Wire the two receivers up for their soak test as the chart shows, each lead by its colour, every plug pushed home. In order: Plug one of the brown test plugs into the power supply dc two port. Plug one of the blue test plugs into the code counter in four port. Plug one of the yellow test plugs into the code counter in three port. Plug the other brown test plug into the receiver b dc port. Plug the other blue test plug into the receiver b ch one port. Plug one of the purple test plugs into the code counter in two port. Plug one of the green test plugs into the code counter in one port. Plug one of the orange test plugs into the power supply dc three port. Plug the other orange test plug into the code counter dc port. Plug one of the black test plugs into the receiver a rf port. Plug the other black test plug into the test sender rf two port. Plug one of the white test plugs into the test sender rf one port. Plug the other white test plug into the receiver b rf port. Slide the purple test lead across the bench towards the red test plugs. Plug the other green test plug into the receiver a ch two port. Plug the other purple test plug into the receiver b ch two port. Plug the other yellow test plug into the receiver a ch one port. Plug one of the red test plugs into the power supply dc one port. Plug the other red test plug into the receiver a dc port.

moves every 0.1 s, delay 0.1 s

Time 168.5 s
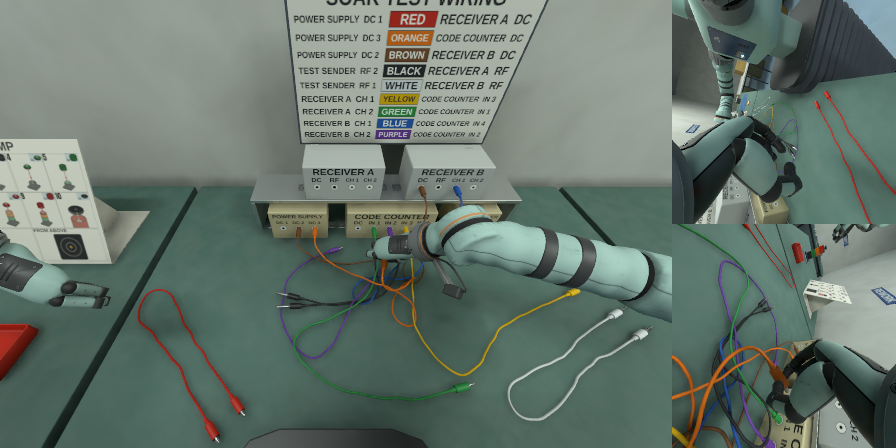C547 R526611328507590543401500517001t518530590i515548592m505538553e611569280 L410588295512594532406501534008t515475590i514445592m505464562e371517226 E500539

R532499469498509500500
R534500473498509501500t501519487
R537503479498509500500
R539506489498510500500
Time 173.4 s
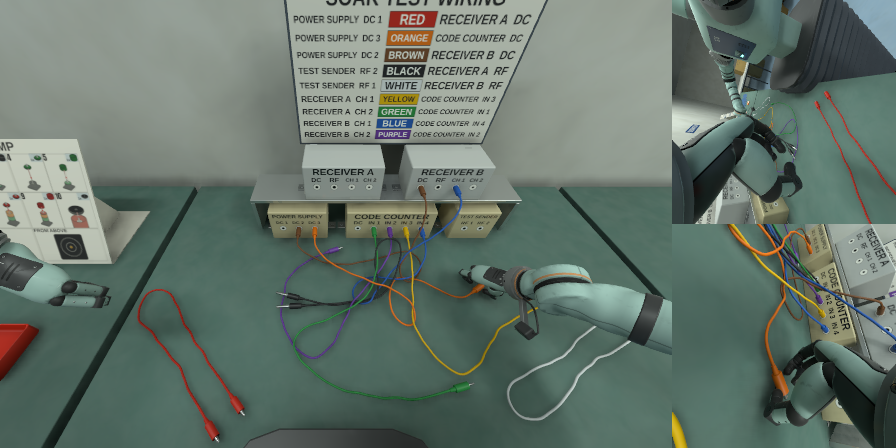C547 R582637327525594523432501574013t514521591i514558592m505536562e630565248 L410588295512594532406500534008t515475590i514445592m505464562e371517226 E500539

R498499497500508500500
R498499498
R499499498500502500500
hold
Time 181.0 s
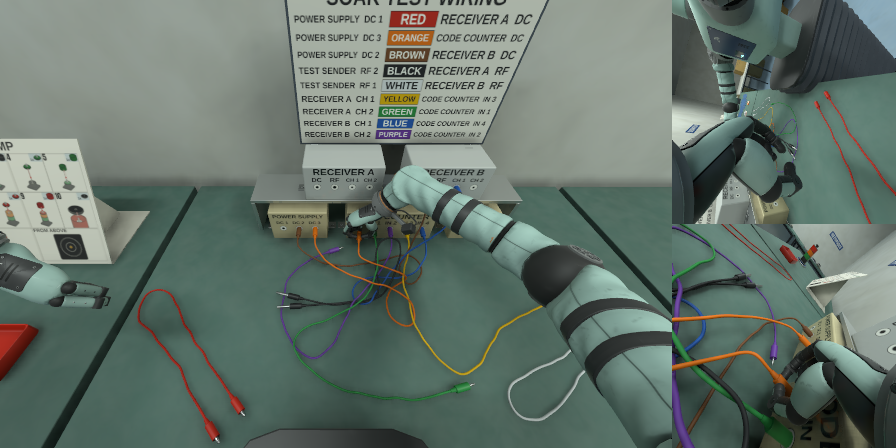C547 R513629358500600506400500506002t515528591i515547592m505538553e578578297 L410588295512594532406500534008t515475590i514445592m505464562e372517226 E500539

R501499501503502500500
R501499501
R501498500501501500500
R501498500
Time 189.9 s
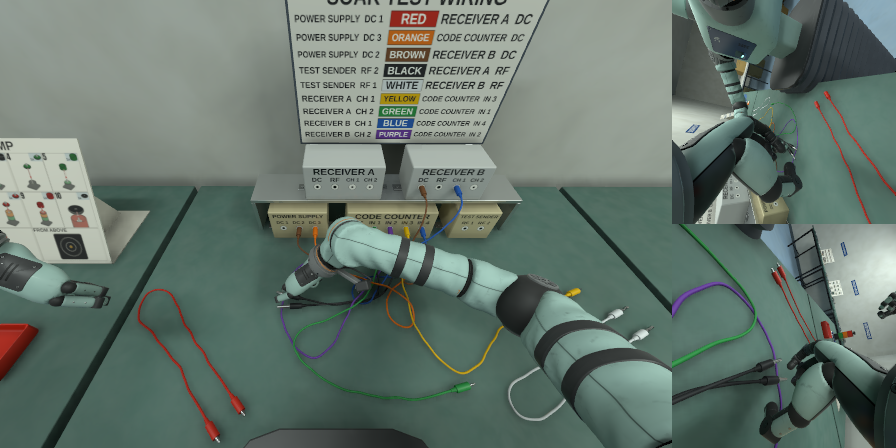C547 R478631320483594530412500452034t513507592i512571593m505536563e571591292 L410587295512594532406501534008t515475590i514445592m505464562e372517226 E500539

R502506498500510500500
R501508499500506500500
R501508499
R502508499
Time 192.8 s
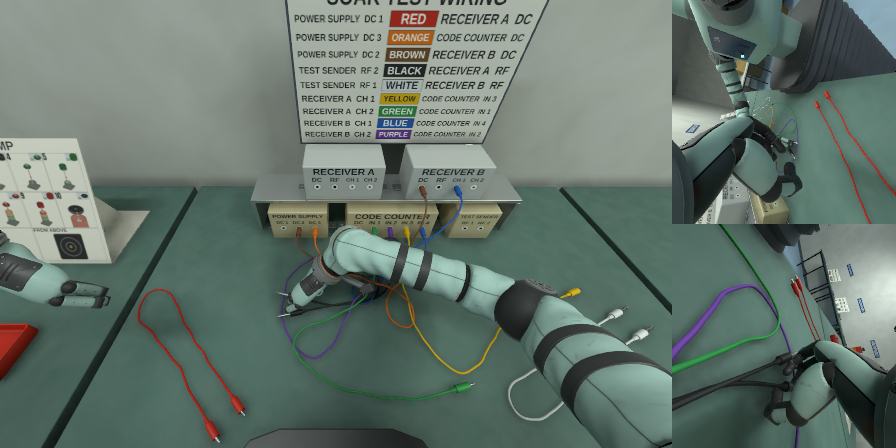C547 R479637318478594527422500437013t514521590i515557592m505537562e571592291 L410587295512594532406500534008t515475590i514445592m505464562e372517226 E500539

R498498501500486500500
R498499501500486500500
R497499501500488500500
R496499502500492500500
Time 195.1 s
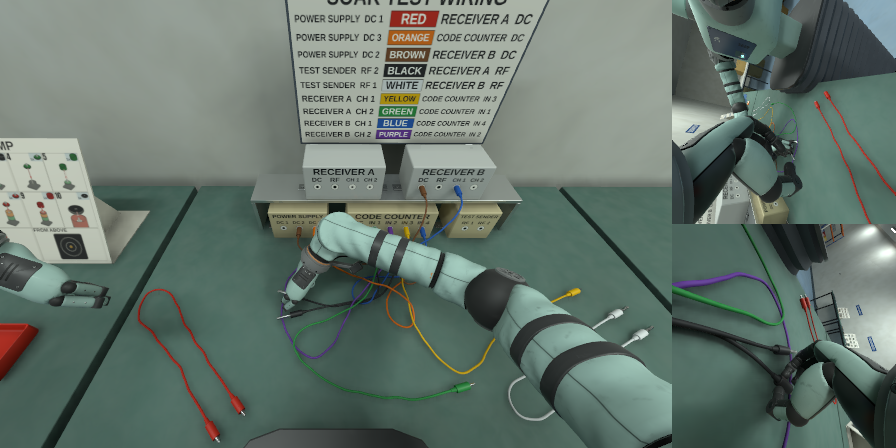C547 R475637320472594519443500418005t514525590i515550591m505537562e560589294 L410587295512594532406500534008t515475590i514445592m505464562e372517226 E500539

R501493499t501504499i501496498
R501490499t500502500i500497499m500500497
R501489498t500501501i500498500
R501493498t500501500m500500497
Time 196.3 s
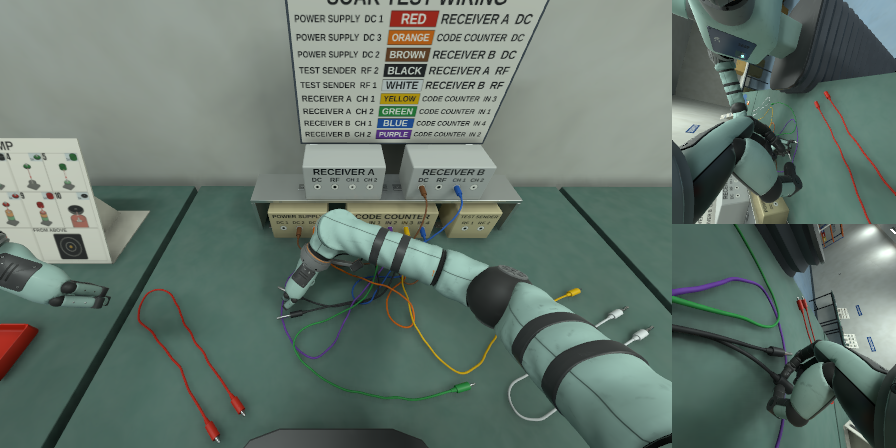C547 R475636319472594519443500418004t515526590i516549591m505537556e560588295 L410587295512594532406501534008t515475590i514445592m505464562e372517226 E500539

hold
hold
hold
Rt500502500i500498500
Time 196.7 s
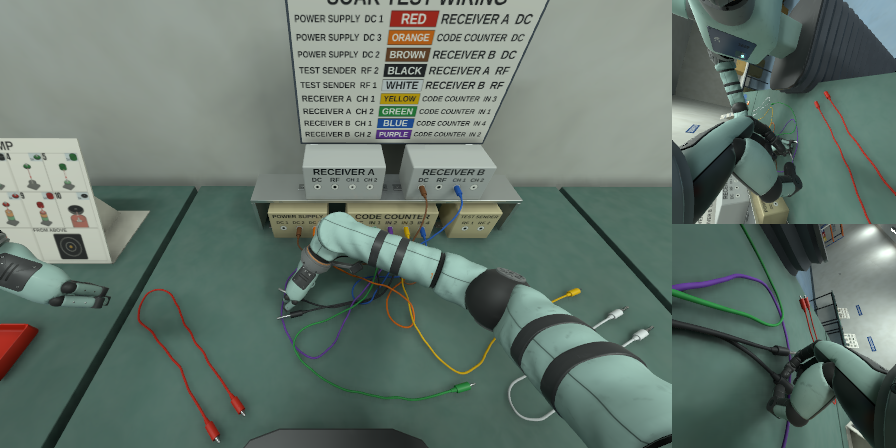C547 R475637319472594519443500418004t515526590i516549591m505537556e560589294 L410587295512594532406501534008t515475590i514445592m505464562e372517226 E500539

Rt500499500i500499500
Ri500501500
Rt500498499i500502499
Rt500498500i500503500
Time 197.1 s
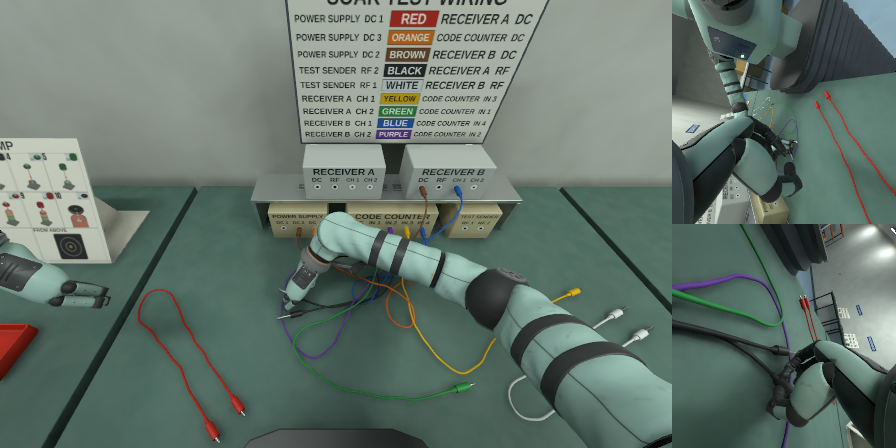C547 R475637319472594519443500418005t515525590i516549592m505537556e560589294 L410587295512594532406501534008t515475590i514445592m505464562e372517226 E500539

Rt500497500i500503500
Ri500505500m500500502
Rt500499500i499504500m500500504
Rm500500505
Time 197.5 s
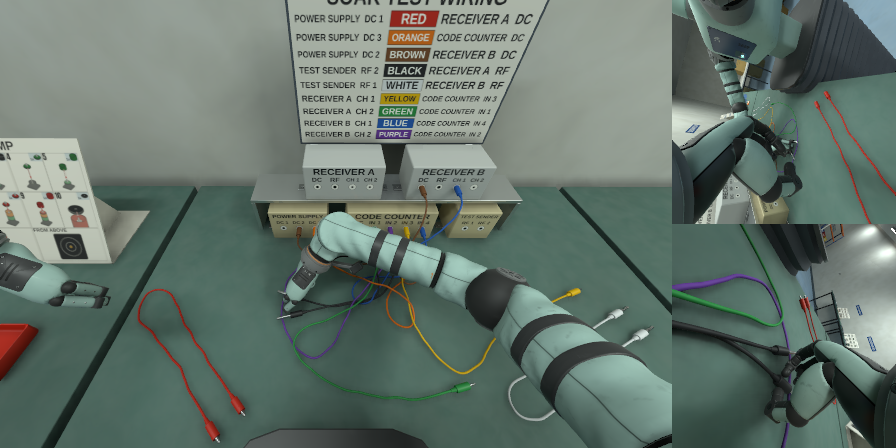C547 R475637319472594519443500418009t515523590i516553592m505537556e560589294 L410587295512594532406501534008t515475590i514445592m505464562e372517226 E500539

Rm500500504
Rm500500503
hold
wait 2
R500499500t500505500i500495500
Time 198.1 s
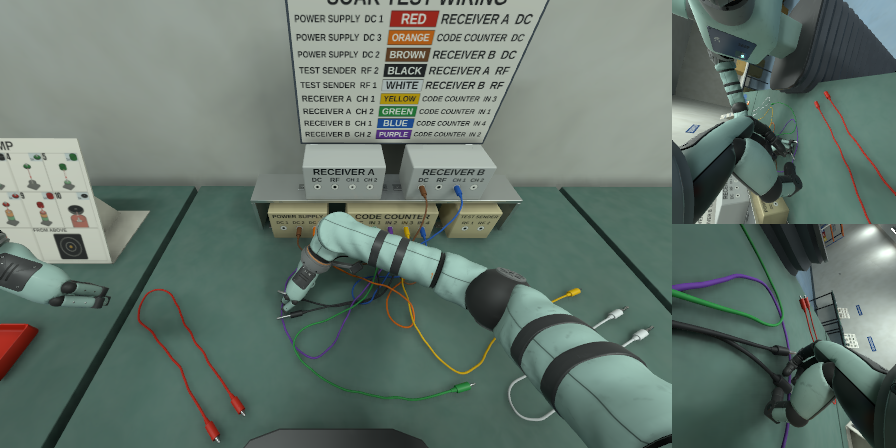C547 R475637319472594519443500418011t515522590i515555591m505536562e560589294 L410587295512594532406501534008t515475590i514445592m505464562e372517226 E500539

hold
hold
Ri501495500
Rt500500501i501495500
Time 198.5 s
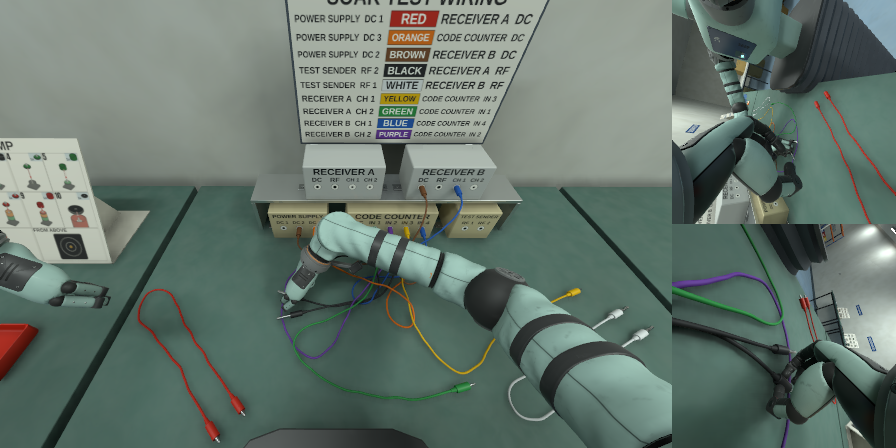C547 R475637320472594519443500418005t515527590i515551592m505536562e560589294 L410587295512594532406501534008t515475590i514445592m505464562e372517226 E500539

Rt500499500i500498499
Rt500502498i500497497m500500498
Rt501506496i501496496m500500497
hold
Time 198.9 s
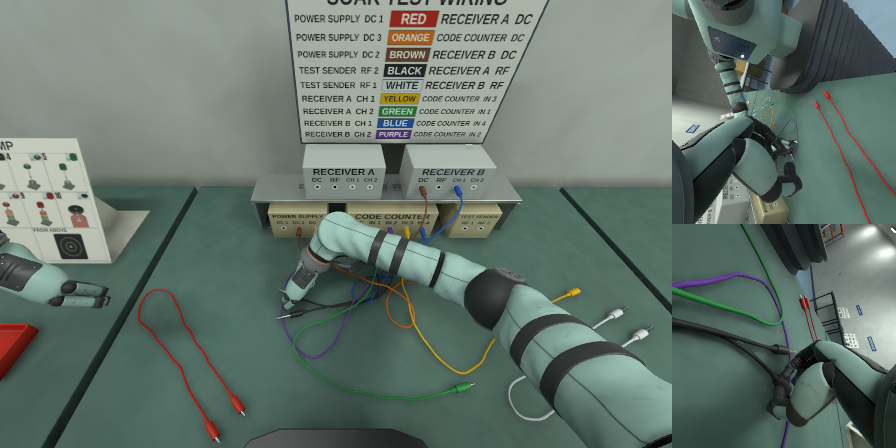C547 R475637320472594519443500418004t515526590i515549591m505536561e560589294 L410587295512594532406501534008t515475590i514445592m505464562e372517226 E500539

Rt501507498i501494498m500500497
Rm500500497
Rt500505499
Rt500506498i501493497m500500497
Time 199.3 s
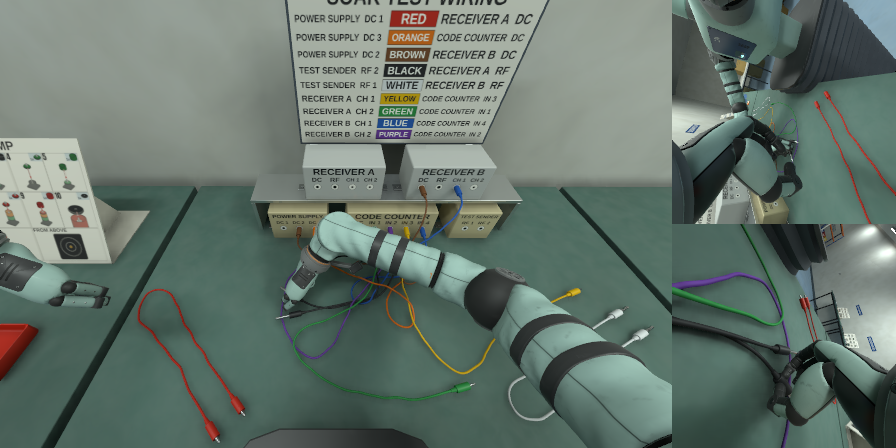C547 R475637320472594519443500418002t515528589i515549592m506537557e560589294 L410587295512594532406501534008t515475590i514445592m505464562e372517226 E500539

hold
R501497499
R500495499m500500498
R500492499
R501489499
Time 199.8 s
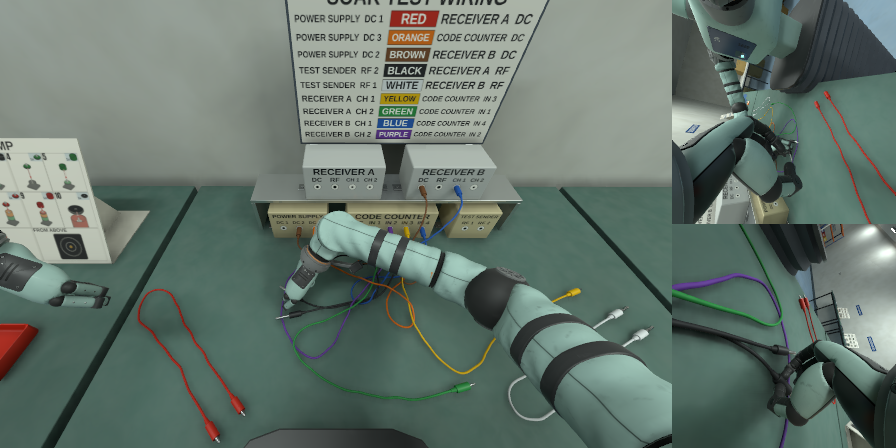C547 R474636320472594520443500418002t515528590i515549592m506537555e560589295 L410587295512594532406501534008t515475590i514445592m505464562e372517226 E500539

R501490499
Rm500501499
hold
hold
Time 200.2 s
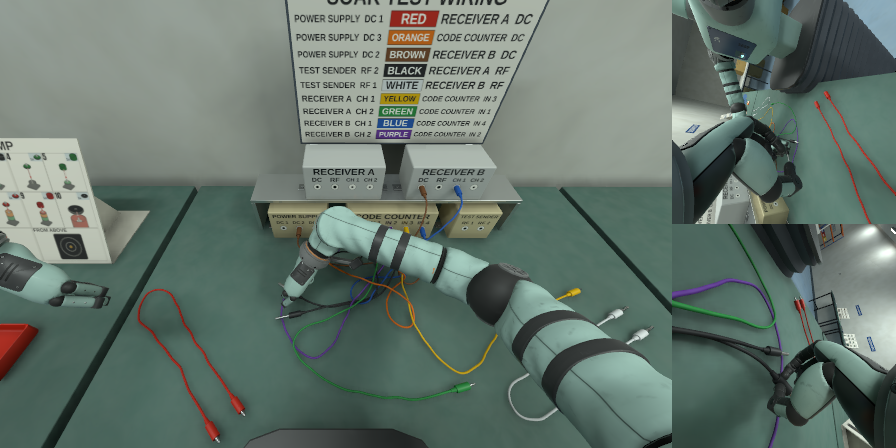C547 R474633320472594520443500418002t515528590i515549592m506537554e560587295 L410587295512594532406501534008t515475590i514445592m505464562e372517226 E500539

hold
R501489499500502500500t501511495i502488493m500500501
R502479500499504499500t502517490i504483487
R504475502499508499500t503519489i504481486
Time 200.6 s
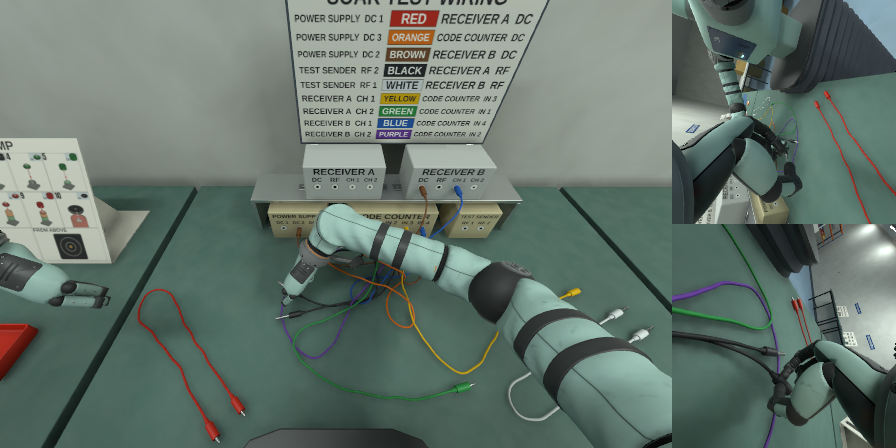C547 R474632320472594520442500419002t515528590i516548592m506538553e561587296 L410587295512594532406501534008t515475590i514445592m505464562e372517226 E500539

R507474506499513498500t503520488i502481485m500500499
R511473510498516498500t503520489
R514473514497517498500i504481486
R516473516497517498500
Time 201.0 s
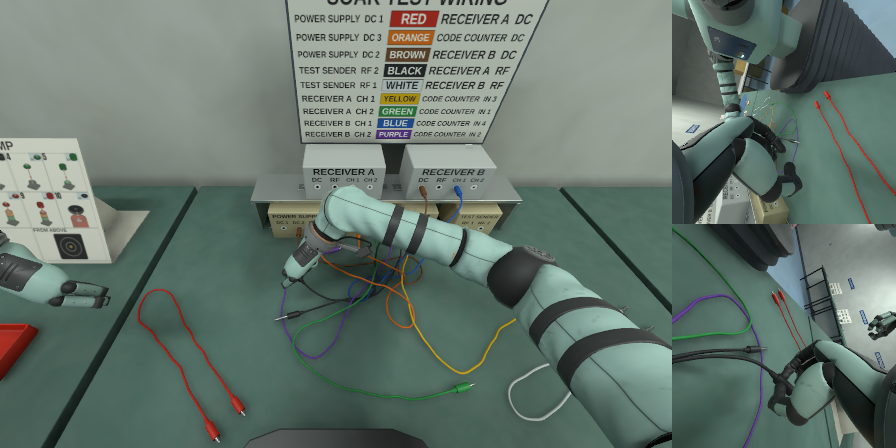C547 R477621323479595522428500431001t515529590i515548592m506537553e566581298 L410587295512594532406501534008t515475590i514445592m505464562e372517226 E500539

R517475517497517498500
R517475517498517498500
R517475517498517499500
R518475517497518499500
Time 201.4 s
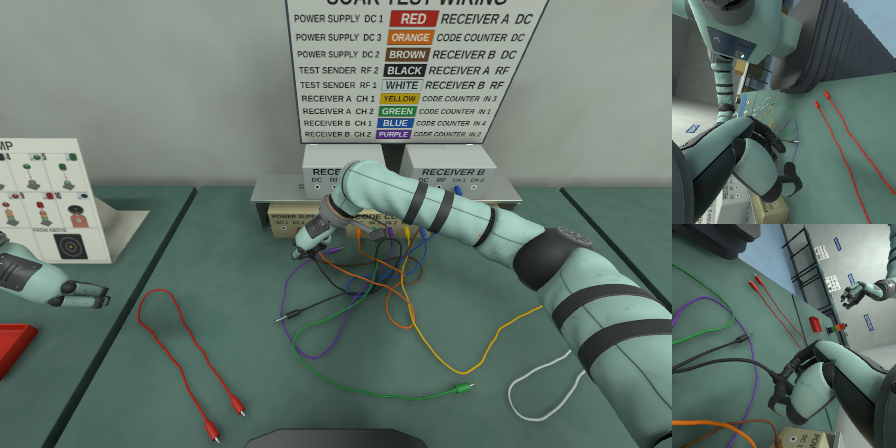C547 R486608332489597523410500456001t515529590i516548592m506537553e573573300 L410587295512594532406501534008t515475590i514445592m505464562e372517226 E500539

R518476517497518499500
R517476518497517499500
R516478519497517499500
R514485520497516500500
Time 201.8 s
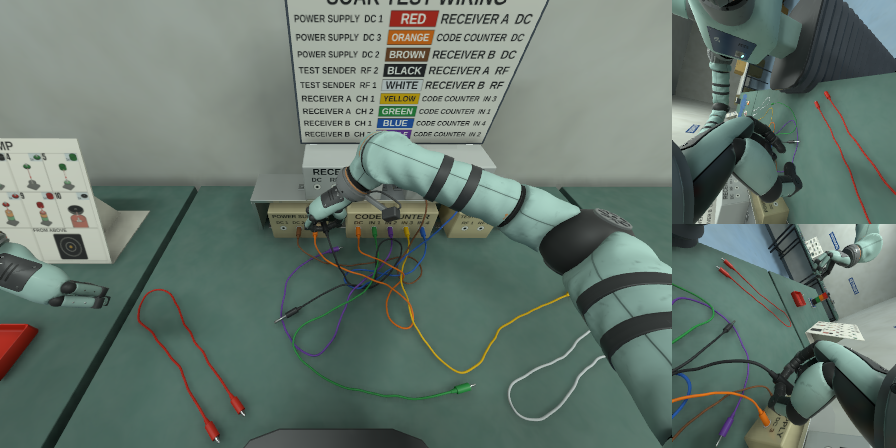C547 R493598340496598520402500482001t515529590i516548592m506537553e579565301 L410587295512594532406501534008t515475590i514445592m505464562e372517226 E500539

R511492521498513500500
R507503521499508500500
R503510520499505500500
R501509517
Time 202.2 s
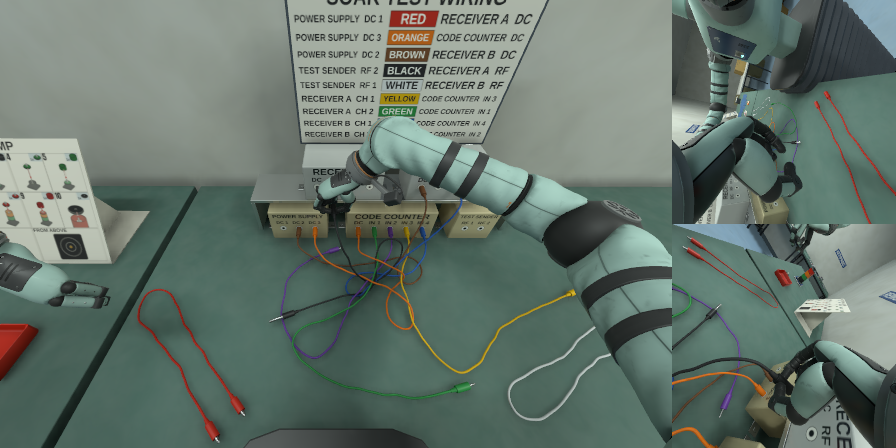C547 R497598350500599517400500499001t515529590i516548592m506537553e579561302 L410587295512594532406500534008t515475590i514445592m505464562e372517226 E500539

R501505513
R501501508
R501499502
R501499500501500500500
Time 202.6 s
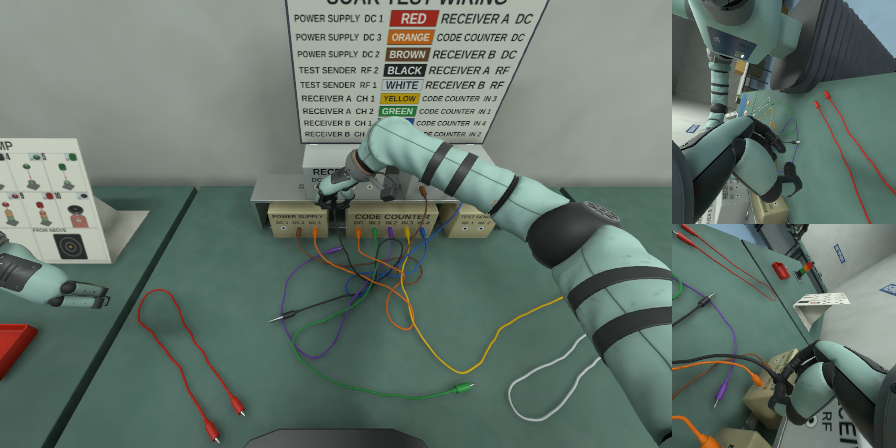C547 R497600355500599516400500500001t515529590i516548592m506537553e575563303 L410587295512594532406500534008t515475590i514445592m505464562e372517226 E500539

hold
hold
R501498500497501500500
R502497502494501500500
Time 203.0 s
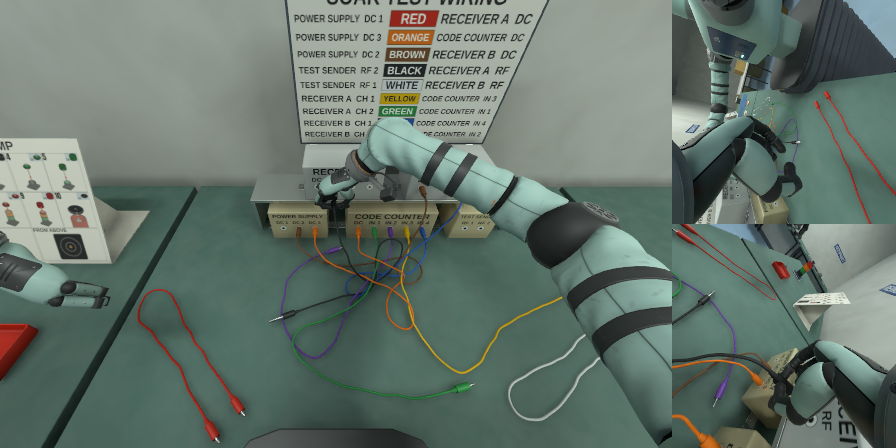C547 R497600356500599516400500500001t515529590i516548592m506537553e575563303 L410587295512594532406500534008t515475590i514445592m505464562e372517226 E500539

R502497503493501500500
R501497503492501500500
R502497503492501500500
R501498503493501500500i505480485
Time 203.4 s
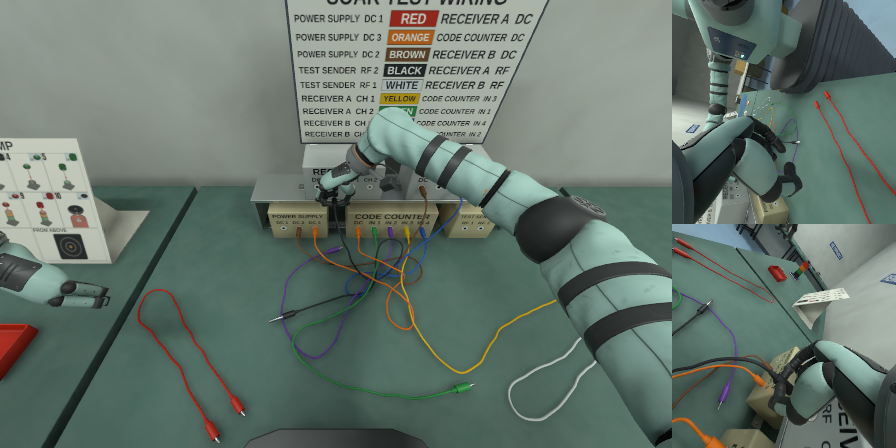C547 R497600357500600504400500501001t515529590i516548592m506537553e571562304 L410587295512594532406500534008t515475590i514445592m505464562e372517226 E500539

R501498504495501500500
R501498504497501500500
R502498504
R501498504
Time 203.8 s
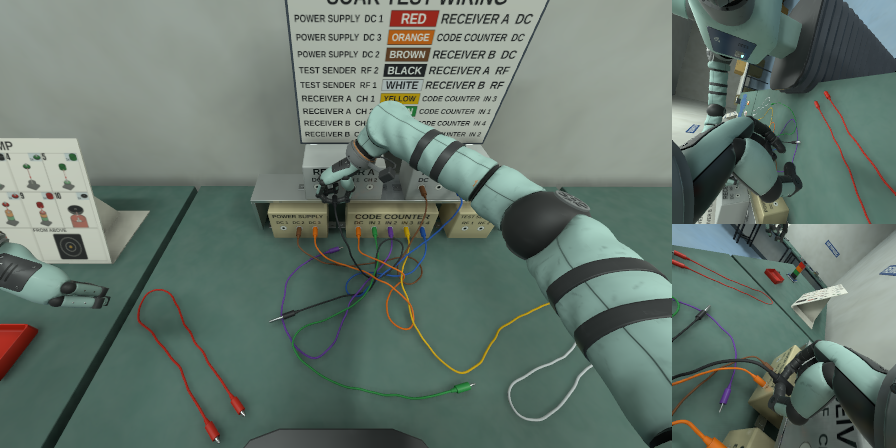C547 R498600359500600497400500503001t515529590i515548592m506537553e566560305 L410587295512594532406500534008t515475590i514445592m505464562e372517226 E500539

R501498504501501500500
R501498503502501500500
R501499501502501500500
R501499500
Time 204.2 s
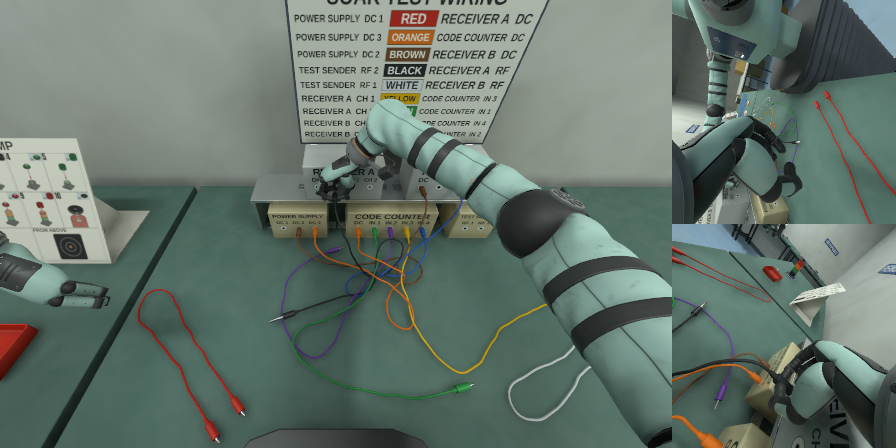C547 R497600361500600499400500504001t515529590i515548592m506537553e564560305 L410587295512594532406500534008t515475590i514445592m505464562e372517226 E500539

hold
hold
R502498501502501501500
R502498503503501501500
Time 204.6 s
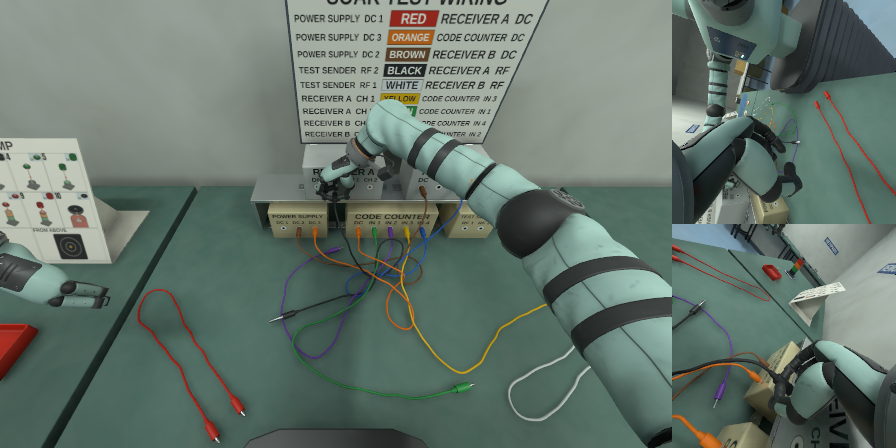C547 R497600362500600500400500504001t515529590i515548592m506537553e564560305 L410587295512594532406501534008t515475590i514445592m505464562e372517226 E500539

R502498504504500500500
R502498504505500500500
R502498505505500500500
R502498506505500500500
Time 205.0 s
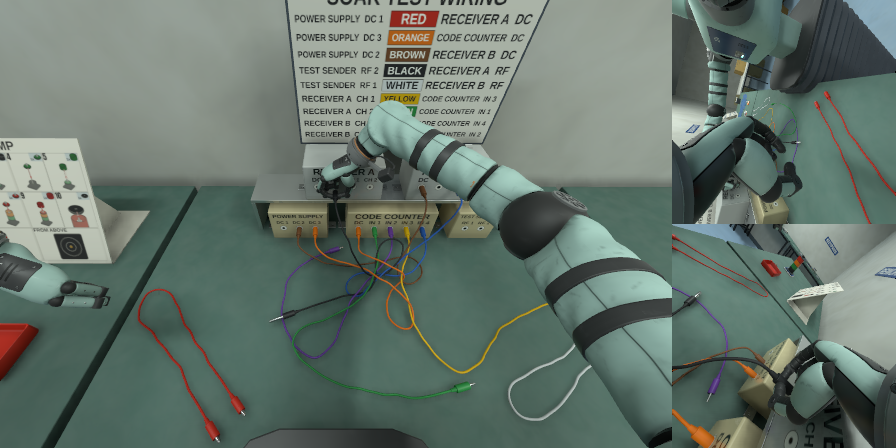C547 R498600364500600506400500505001t515529590i515548592m506537553e565560305 L410587295512594532406501534008t515475590i514445592m505464562e372517226 E500539

R501498506505499500500
R502498506505498500500
R503498506505497500500
R503498507505496500500
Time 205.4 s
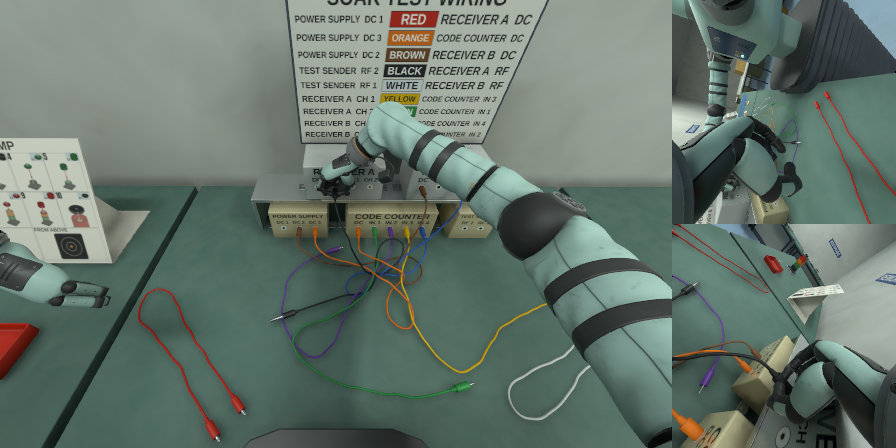C547 R498600367500599513400500502001t516529590i515548592m506537553e565561305 L410587295512594532406500534008t515475590i514445592m505464562e372517227 E500539

R503498508505496500500t501519489i505480483
R503499509504496500500
R503498508502497500500
R503498507
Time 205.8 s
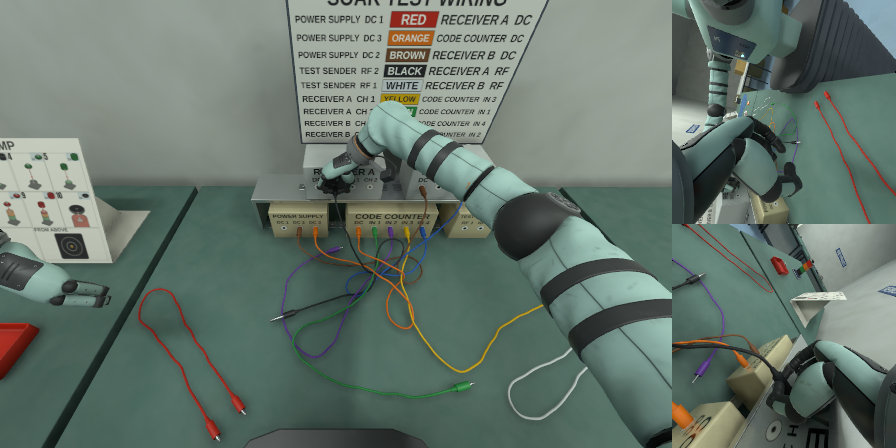C547 R498600369499598519400500495001t517529590i516548592m506537553e564561305 L410588295512594532406501534008t515475590i514445592m505464562e372517227 E500539

hold
R503498505500500501500t500519488i504480485
hold
hold
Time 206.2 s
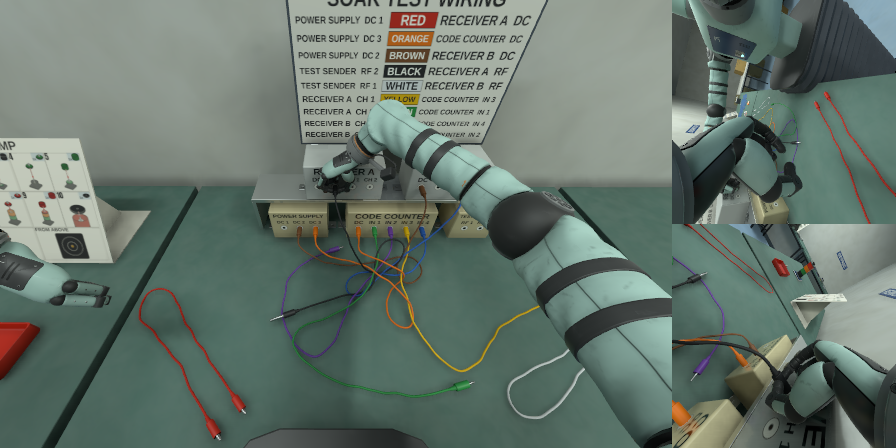C547 R498600370498598519400499494001t518529590i516548592m506537553e561561306 L410587296512594532406500534008t515475590i514445592m505464562e372517227 E500539

R503499502t499515491i503484489
R503498499t500505498i501494497
R503495491t500499500i500501500e513497499
R503491481t500498500
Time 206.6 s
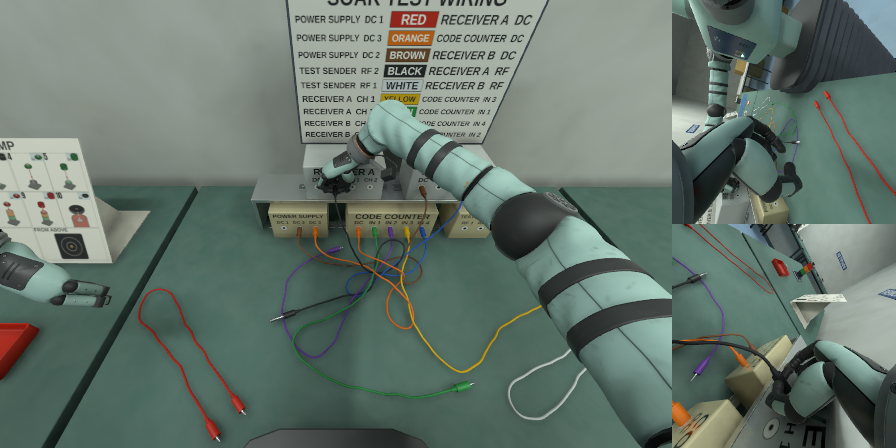C547 R498599369498598519400499494001t518529590i516549592m506537553e563561305 L410588295512594532406501534008t515475590i514445592m505464562e372517227 E500539

R502481472500499500500t501498500i500501500
R501473469500496500500t501497500i500502500
R498479472500492500500t499496500i499505499m500499504
R496490477500488500500t497497500m500499506
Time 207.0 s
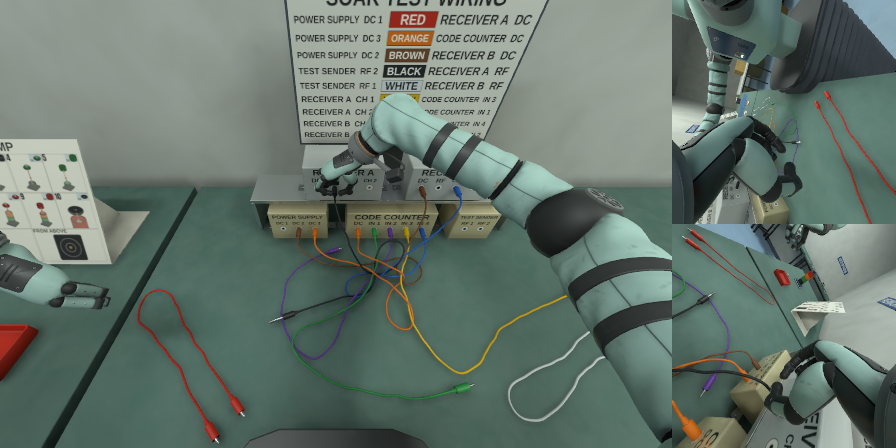C547 R497592358498598520400500490005t519527590i516551593m506537553e572558304 L410588295512594532406500534008t515475590i514445592m505464562e371517226 E500539

R494498478501484500500m500499507
R492503476501482501500m500500505
R492506475501482501500t499500500m500500504
R493508475501482501500t499500500
